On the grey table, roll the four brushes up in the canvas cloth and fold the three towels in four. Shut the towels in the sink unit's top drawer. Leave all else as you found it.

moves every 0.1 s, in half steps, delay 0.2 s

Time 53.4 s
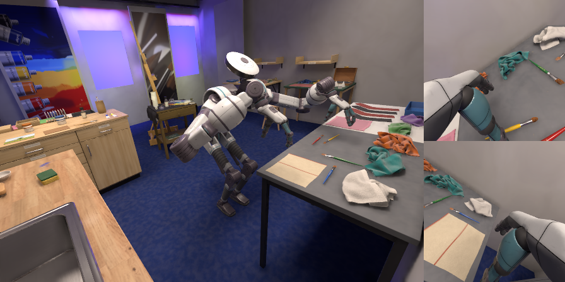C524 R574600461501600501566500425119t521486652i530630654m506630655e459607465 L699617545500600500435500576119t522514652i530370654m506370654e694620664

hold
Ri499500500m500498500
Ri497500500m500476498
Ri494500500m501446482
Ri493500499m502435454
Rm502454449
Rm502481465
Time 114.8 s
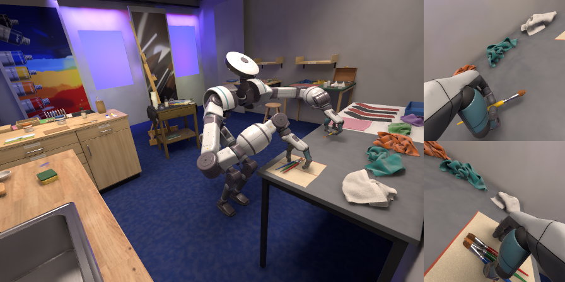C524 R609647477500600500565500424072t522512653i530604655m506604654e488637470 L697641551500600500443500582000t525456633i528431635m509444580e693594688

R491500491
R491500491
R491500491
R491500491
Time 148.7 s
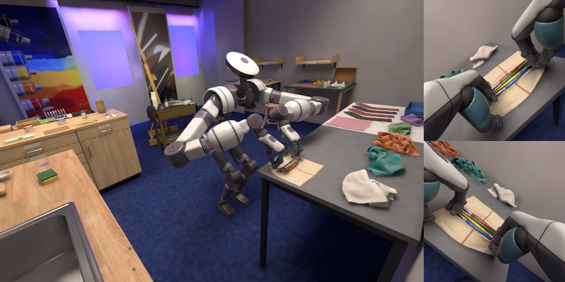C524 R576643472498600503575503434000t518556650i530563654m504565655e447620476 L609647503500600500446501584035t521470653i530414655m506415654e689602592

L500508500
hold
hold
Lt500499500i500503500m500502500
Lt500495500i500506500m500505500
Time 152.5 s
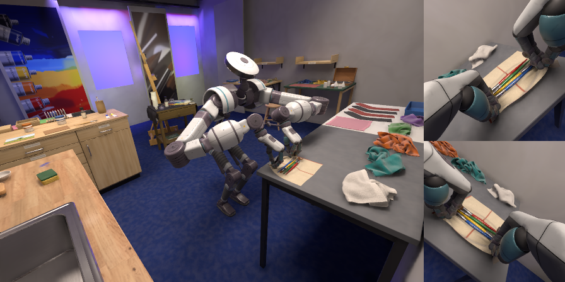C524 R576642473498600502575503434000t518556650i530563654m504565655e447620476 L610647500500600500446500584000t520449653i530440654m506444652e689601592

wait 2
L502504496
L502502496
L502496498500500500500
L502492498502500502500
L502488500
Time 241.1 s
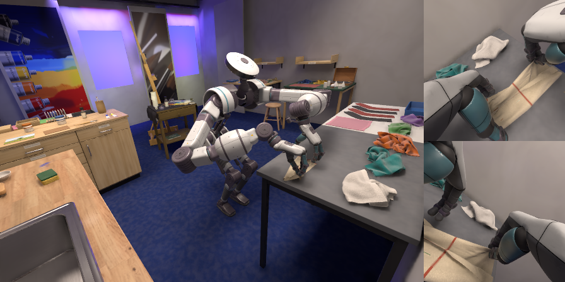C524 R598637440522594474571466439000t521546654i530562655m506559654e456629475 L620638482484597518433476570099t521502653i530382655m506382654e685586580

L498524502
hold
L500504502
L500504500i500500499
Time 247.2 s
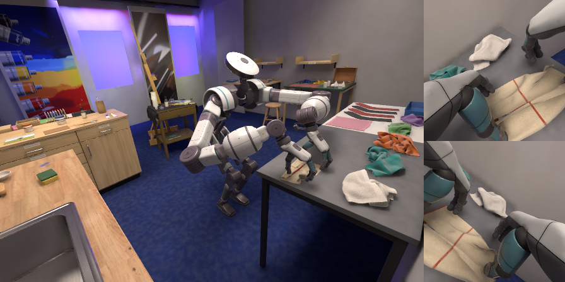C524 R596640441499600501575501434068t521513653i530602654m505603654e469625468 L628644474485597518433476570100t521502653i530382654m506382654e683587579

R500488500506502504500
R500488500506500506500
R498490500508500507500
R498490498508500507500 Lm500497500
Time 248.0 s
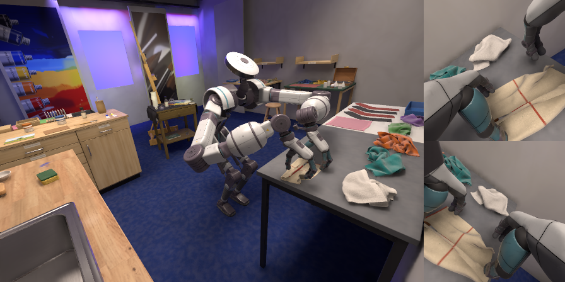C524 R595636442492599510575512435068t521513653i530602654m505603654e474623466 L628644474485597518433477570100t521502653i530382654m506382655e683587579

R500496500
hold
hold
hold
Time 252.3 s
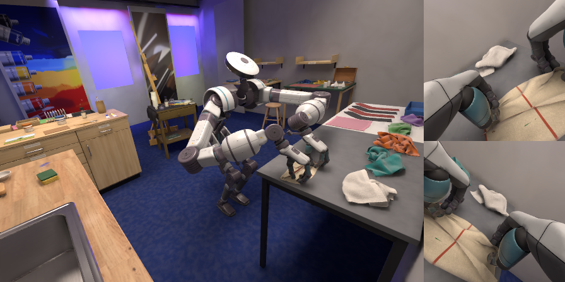C524 R596646441502600497575497434016t522538654i530574655m506574655e465627470 L631648471501600498431503572002t523453650i529434652m506427653e685589581

Rt500506499i500493499m500494499 L494500506m500503500
R498500502t500505500i500494500m500494500 L496500506498500500500t500497499
Lt501496499i500505499m500502500
Rt500504500i500495499m500496500 Lm500502500
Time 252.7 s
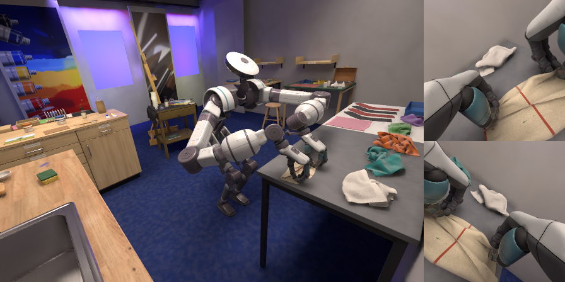C524 R596646442502600497575497434000t522546653i530566655m506566654e465627470 L629648472502600498431503572000t522450649i530435652m506431652e685590581

Rt500507500 Lt501495499i500505499
Li500506498m500502500
Rt500507498i500494498m500498499 Lt501494499
Rt501513495i499489496m500495498 Li499506498m500502500
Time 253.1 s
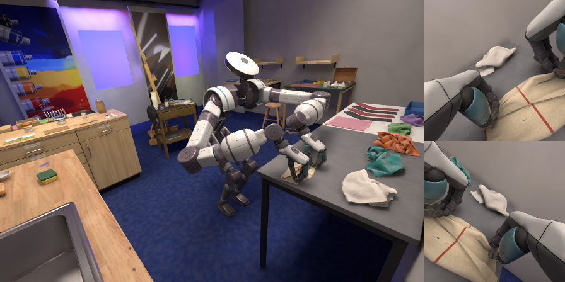C524 R596646442502600497575497434000t521547654i530564655m506562655e465627471 L629648472502600497431504572000t522450650i530435652m506433652e685590581

Rt502519493i499485495m501494497 Lt501493498i499507498
Rt502521492i499485494m501494497 Lm500502500
Lt501493498
Li500508498
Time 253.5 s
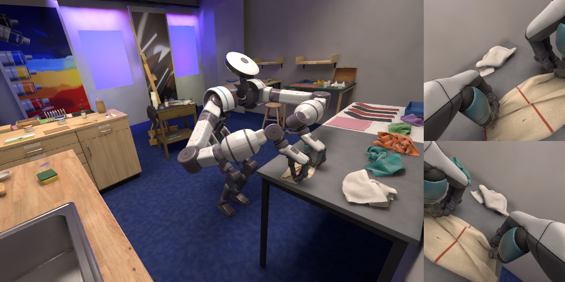C524 R596646442502600497575497434000t521547654i530563655m506560654e465627471 L629647472502600497431504572000t522449650i529436653m506435652e685590581

Lt502492498m500501500
Lt502491497i500508497
Li499508497m500502500
Lt502490497i499509497
hold
L500504500
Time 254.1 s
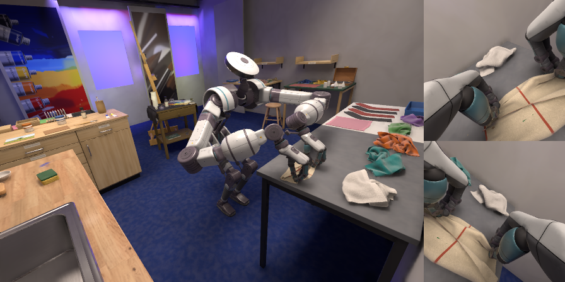C524 R596646442502600497575497434000t521547654i531563655m506560654e465627471 L629647472502600497431504572000t521450651i530437654m506437652e685590581

Lt502489496i500509496m500502499
R500498500 L500502502
R498496502 L498496504
R494488506 L496488506
R491482509 L493478508
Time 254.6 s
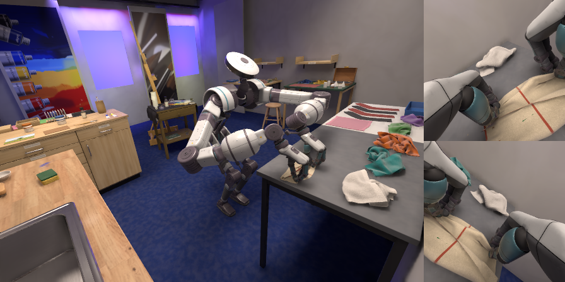C524 R596645442502600497575497434000t521547654i531563655m506560654e465627470 L629647472502600497431504572000t521450651i530437654m506439652e685590581

R491480509 L493476508
R493484508 L494480506e500484498
R496490504 L496490504
hold
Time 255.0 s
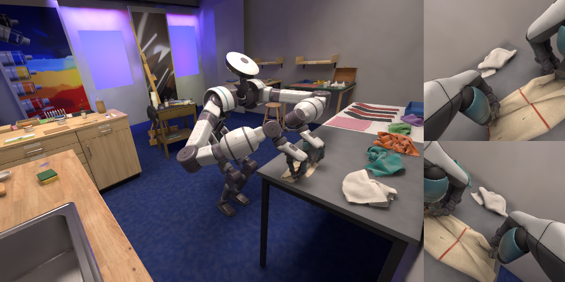C524 R594642444502600497575496434000t521547654i531563655m506560654e464626470 L628643474503600497431504572000t521450651i530437654m506439652e685587582

hold
hold
R500500500502500498500 L500498500t502493498i500506498m500498501
R498500500 L500496498t501505500i500492500m500489501
R496498500504500496500 L500492498502500500500t500519501i500480501m499475503
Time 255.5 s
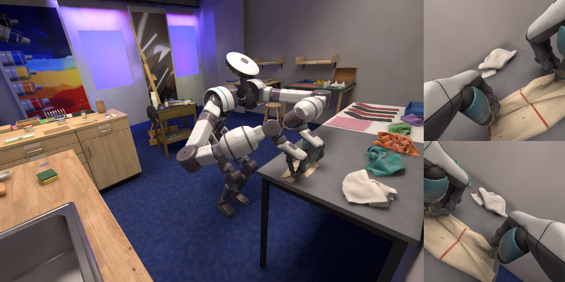C524 R594641444502600498575497434000t522547654i531563655m506560654e463625470 L628642474502600497431504572000t521450651i530437654m506438652e685587581

R498498500504500494500 L500490498502500502500t500522502i501476501m500482501
R498496500507500492500 L498488496504500502500i500483501m500486501
R498496500507500490500 L498488494504500502500t500507501
R496496500509500491500 L497488492504500502500m500496500
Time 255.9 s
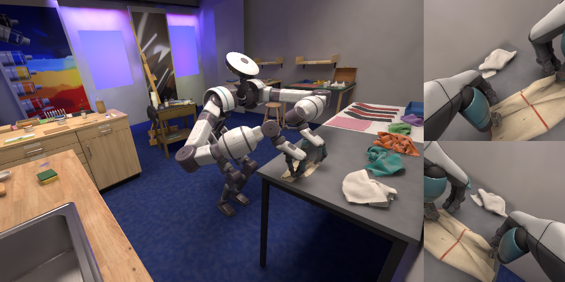C524 R594641444506600501575496434000t521547654i531563655m506560654e461625471 L627640473501600499431502572035t521470653i531414655m506416654e685586581

R496498500509500491500 L495490490504500504500
R496496500509500491500 L493492487
R496496500507500490500 L491494487502500502500
R496496500507500490500 L491496487
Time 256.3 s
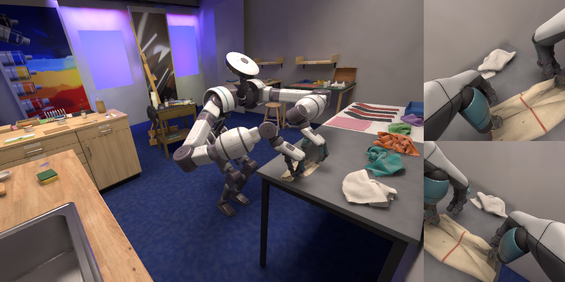C524 R593640444513599507575495434000t521547654i531563655m506560654e458625472 L626638471499600501431499572040t521472653i530412655m506412654e684585579

R496496500509500491500 L493498487502500500500
R496498502509500491500 L493500489
R498498500507500492500 L493500489502500502500e495494492
R498498500
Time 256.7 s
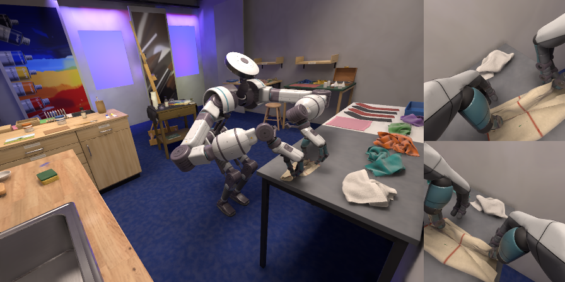C524 R593639444519598512574494433000t521547654i531563655m506560654e455625474 L625638469499600502431497572040t521472653i530412655m506412654e682585577

R498500500502500496500 L498498496
hold
hold
hold
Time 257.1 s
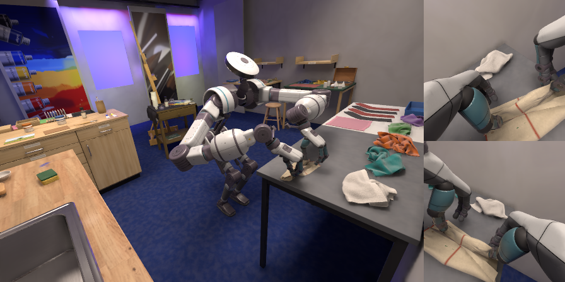C524 R592639445522597514574493433000t521547654i531563655m506560654e453625475 L624638468498600503431496572040t521472653i530412655m506412654e681584575

L496500496
R500500500502500498500 L490500493504500502500
L481502489506502506500
R498500498504500496500 L475504486507502509500
R498500498504500494500 L475506484509502509500
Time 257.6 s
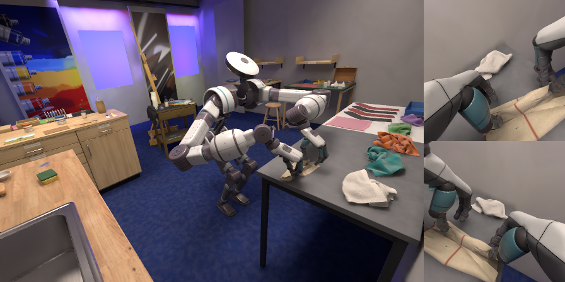C524 R593639445523596515574493433000t521547654i531563655m506560654e452625475 L623638467497600505431494572040t521472653i530412655m506412654e680584573

R498500498504500494500 L479508486511502509500
R498500498504500494500 L485514489511502509500
R498500498507500492500 L492522493508500507500
L498528498504500504500e498510498
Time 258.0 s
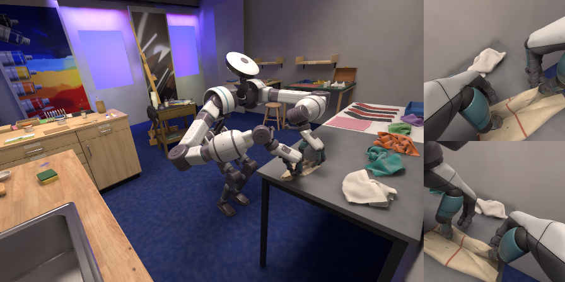C524 R592639445526595518574492433000t521547654i531563655m506560654e451625476 L617639465490599512433485573040t521472653i530412655m506412654e676586569

R498502500504500494500e490494503 L500530500
Rt502521493 L500524500
R498500498502500498500 L500516500
R500500500 L500508500
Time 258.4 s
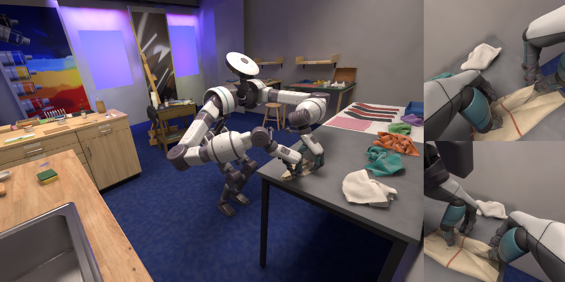C524 R592639444530593521573492433000t521547654i531563655m506560654e448625477 L617645464488598515433481572040t521472653i530412655m506412654e676589568

hold
Li500499500
hold
Lt500497500i500502500m500502500
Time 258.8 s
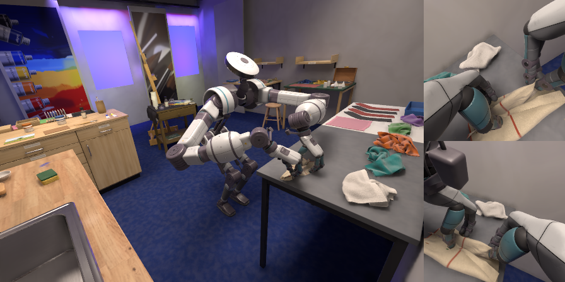C524 R592639444530593522573492433000t521547654i531563655m506560654e449625477 L617646464488598514433482572040t521472653i530413655m506412654e676589568

Lt500494500i500505500m500505500
L498506502
Lt500494500i500506500m500505500
L498506502t500495500i500505500m500505500
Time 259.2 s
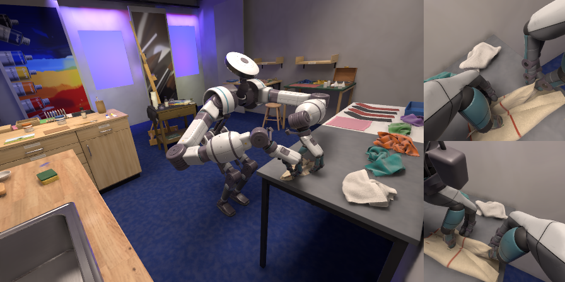C524 R592639444530593522573492433000t521547654i531563655m506560654e449625477 L617646464488598514433482572034t521469654i530416655m506415654e676589568

L498506502t500495500i500506500m500505500
Lt501494500i500506500m500505500
L498508502t501494500i500506500m500505500
Lt501494500i500506500m500505500
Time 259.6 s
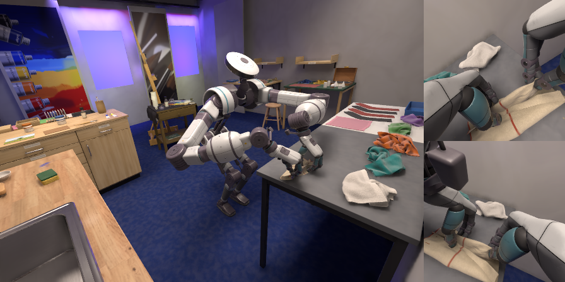C524 R592639445530593522573492433000t521547654i531563655m506560654e449625477 L616646465488598514433481572023t521465654i530422655m506421654e676589568

L500508502t501493500i500506500m500505500
L500506502t501498499i500506500m500505500
Li500506500m500505500
L500504500i500507500m500505500
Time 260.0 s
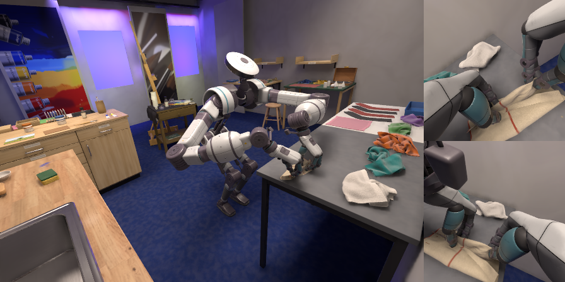C524 R592639445530593521573492433000t521547654i531563655m506560654e449625477 L616645465487598515434481572011t521461654i530430655m506428655e676589568

L500502502i500507499m500505500
L498500502m500506500
L500498502m500506500
L500498500t500496500i500503499m500501499
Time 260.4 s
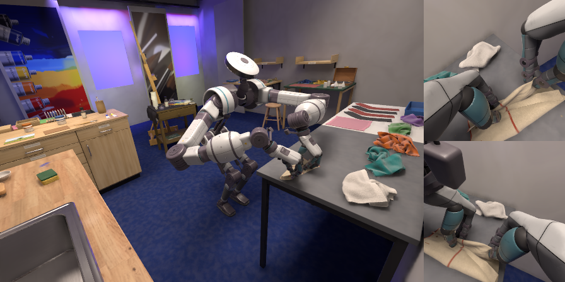C524 R592639444530593522573492433000t521547654i531563655m506560654e449625477 L616646465487598515433481572005t521461653i530438655m506434655e676589569

Lt501490498i499506498m500502498
Lt501484496i499509496m501503498
Lt502483495i499511496m501504498
L500500500
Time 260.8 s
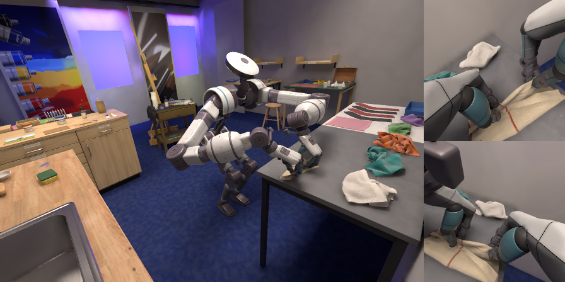C524 R592639444530593522573492433000t521547654i531563655m506560654e449625477 L616645465488598514433481572000t521458653i530440654m506438653e676589569

Lm500502499
hold
hold
R500498500 L500498500
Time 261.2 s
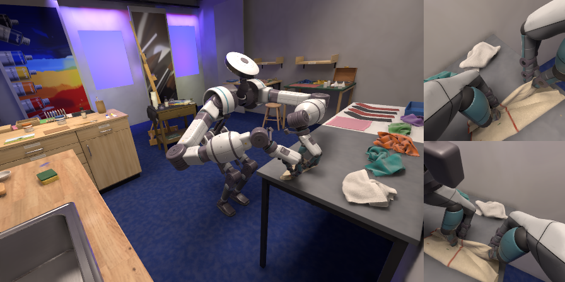C524 R592639444530593522573492433000t521547654i531563655m506560654e449625477 L616645465488598514433481572000t521457653i530439654m506441652e676589569

R498498502 L498496502
R498496504 L496492504498500498500
R496496506 L496488506496500496500
R494494506 L493484508494500496500
R493494508 L493484510494500496500
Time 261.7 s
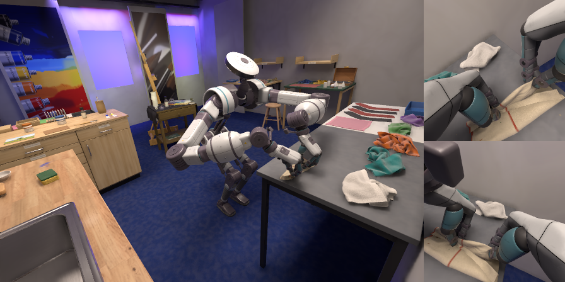C524 R592639445530593522573492433000t521547654i531563655m506560654e448625477 L615644466488598514433482572000t521457653i530439654m506441652e676589569

R493494508 L491484511494500496500
R493494508 L491486513496500496500
R493494508 L489486513496500496500
R493494508 L489488513496500496500e502486502
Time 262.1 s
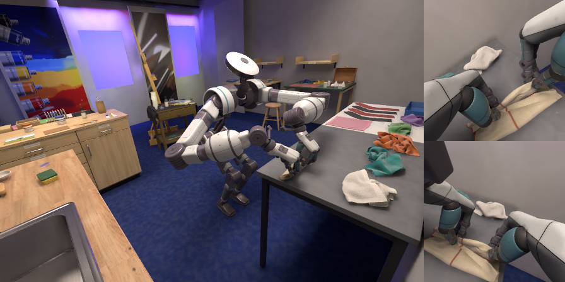C524 R591637446530593522573492432000t521547654i531563655m506560654e447623477 L614641467492599510433487573000t521457653i530439654m506441652e677587569

R494496506 L491490511496500496500
R494496506 L493492512
R496498504 L493496508498500498500
R498496502 L496496506
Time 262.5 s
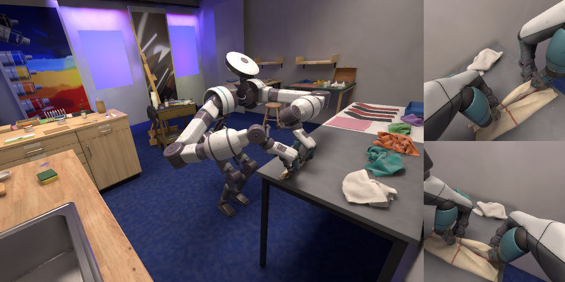C524 R589636448530593521573492433000t521547654i531563655m506560654e445622478 L612638470495600507432491573000t521457653i530439654m506441652e677585570

hold
hold
hold
hold
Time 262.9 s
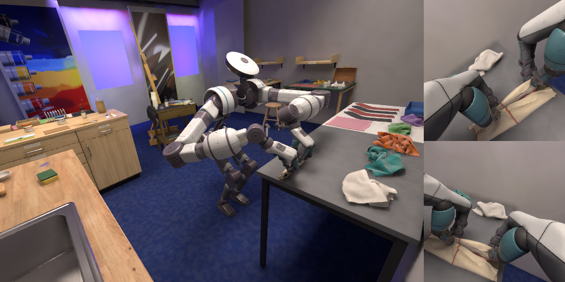C524 R589635448530593521573492432000t521547654i531563655m506560654e444621478 L611638471496600506432493573000t521457653i530439654m506441652e677584570

hold
Lt502486495i500510496m500499500
L498500500502500502500t501494498i500499500m500492502
L498498502504500504500t500504500i500485502m500484502
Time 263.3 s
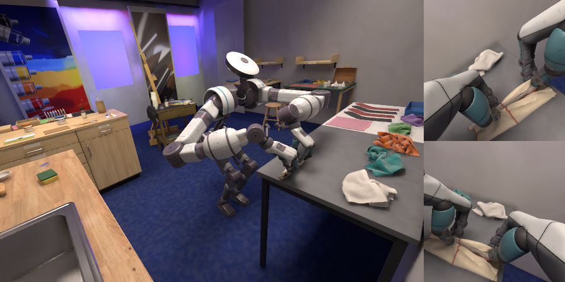C524 R589635448530593522573492433000t521547654i531563655m506560654e444621478 L611638471496600506432493573000t521457653i530439654m506441652e677584570

R500498502 L498498502506500506500t500509501i499482501m500481502
R500496502 L500496502508500507500i500481501
R498496502 L500498502510500507500i500492499
R498496500 L498498502510500507500
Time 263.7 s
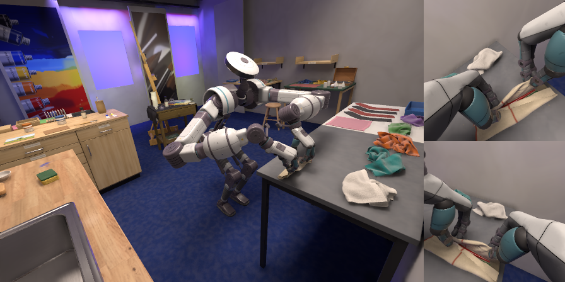C524 R589635448530593522573492433000t521547654i531563655m506560654e444621478 L611637472492599510433487573021t521463653i530421656m506422655e677585570

L498498502509500509500
R500496500 L498496502508500507500
L500498500506500506500
L500500500504500504500
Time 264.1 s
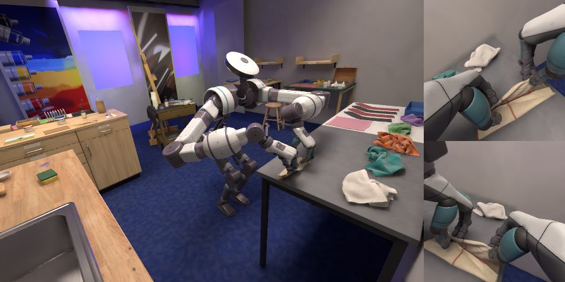C524 R588634448530593522573492433000t521547654i531563655m506560654e444621478 L610637472487598516434479572025t521465653i530419655m506420655e677585569

L500500500504500502500
hold
hold
R500498502
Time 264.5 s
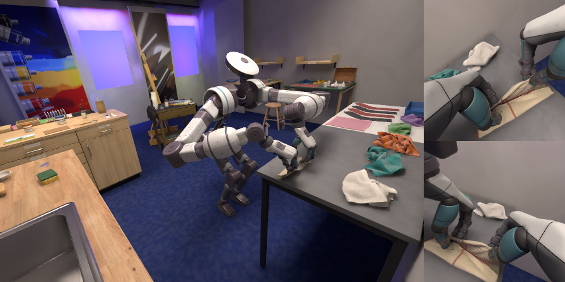C524 R588634448530593522573492433000t521547654i531563655m506560654e444621478 L610636473485597519434476571025t521465653i530419655m506420655e677586569

hold
hold
hold
L502500500498500500500t500502500i500498500m500497500
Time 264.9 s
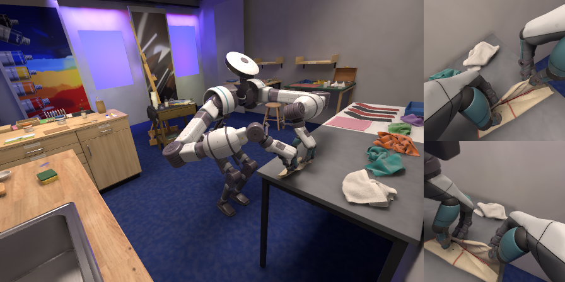C524 R588634449530593522573492433000t521547654i531563655m506560654e444621478 L610636473485597518434476571025t521465653i530419655m506420655e677586569

L504502498496500498500t500505500i500495500m500495500
L506502494494500496500
L509506493494500494500e504492502
L508510495491500491500
L506516496489500491500
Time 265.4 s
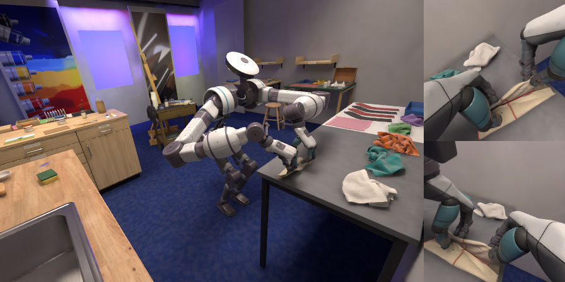C524 R588634449530593522573492433000t521547654i531563655m506560654e444621478 L611637472487598516434479572034t521469653i530415655m506415655e677585569

L504520498491500491500
R500500500 L502526502492500493500
L500522500494500496500
L500514500496500498500
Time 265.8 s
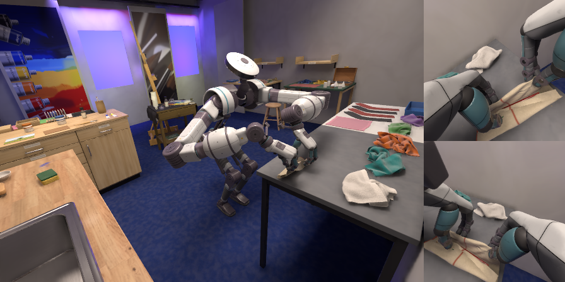C524 R588634449530593522573492433000t521547654i531563655m506560654e444621477 L612641471493599509433488573035t521470653i530414655m506415655e678586570

L500508500
hold
hold
hold
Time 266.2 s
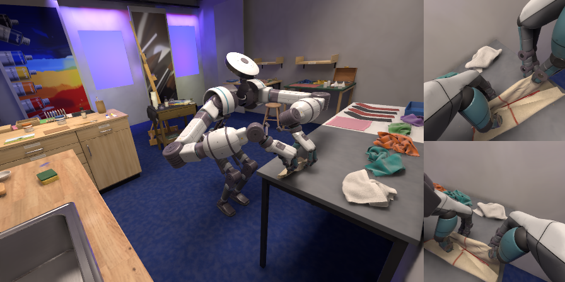C524 R588634449530593522573492433000t521547654i531563655m506560654e444621477 L612643471494600507433491573035t521470653i530414655m506415655e678588571

Lt500494500i500504500m500504500
Lt500493500i500506500m500506500
Lt500494500i500506500
Lt500495500i500506500m500506500
Lt500495500i500506500m500506500
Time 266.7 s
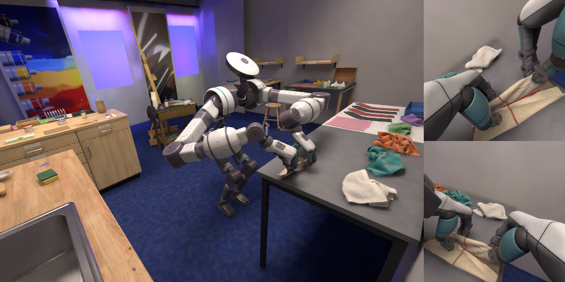C524 R588634449530593522573492433000t521547654i531563655m506560654e444621477 L612643471494600507433491573025t521464653i530419655m506419655e678588571

Lt500495500i500506500m500506500
Lt500495500i500506500m500506500
Lt500495500i500506500m500506500
Lt500495500i500506500m500506500
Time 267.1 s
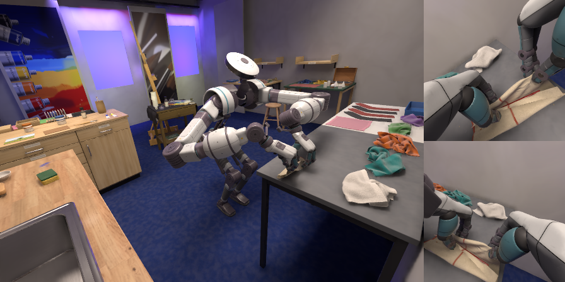C524 R588634449530593522573492433000t521547654i531563655m506560654e444621477 L612643471494600507433491573010t521458653i530427655m506427655e678588571

Lt500495500i500507500m500506500
Lt500495500i500507500m500506500
Lt500495500i500507499m500506500
Lt500494499
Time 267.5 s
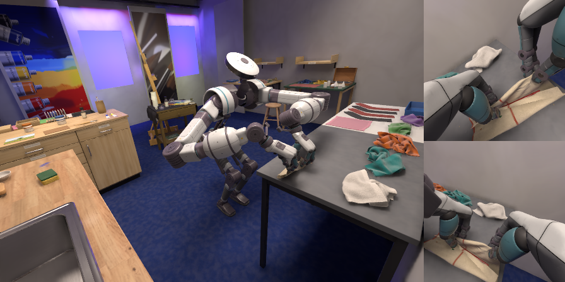C524 R588634449530593522573492433000t521547654i531563655m506560654e444621477 L612643471494600507433491573000t522453654i530434656m506434655e678588571

Li500504499m500502499
Lt501489497i499509497m500504498
Lt501483495i499512496m500506497
Lt502478492i499516494m500507496
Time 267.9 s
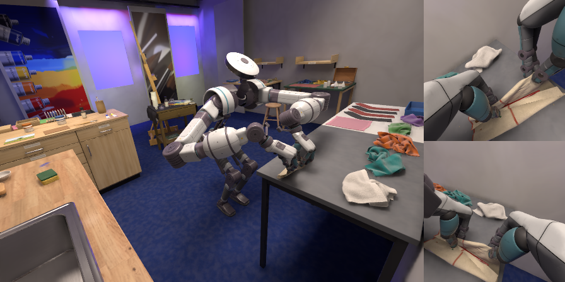C524 R588634449530593522573492433000t521547654i531563655m506560654e444621477 L612643471494600507433491573000t521453654i530435656m506438655e678588571

hold
hold
hold
hold
